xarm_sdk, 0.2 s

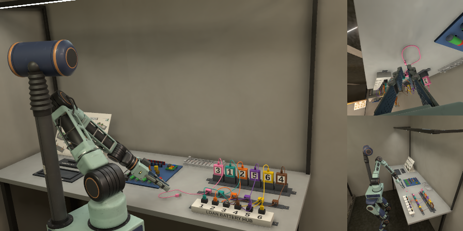R 446 107 916, 56 -46 -69, 65 76 1, 17. Base. Camera -632 -895 1644, 73 63 -26, 64 -77 -6
arm.set_servo_cartesian([445.5, 107.2, 916.1, 179.3, 46.4, 139.2])
arm.set_gripper_position(105)
base.move(0.0, 0.0, 0.0)

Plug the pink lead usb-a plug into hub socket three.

arm.set_servo_cartesian([447.8, 105.8, 913.6, 179.6, 47.1, 139.4])
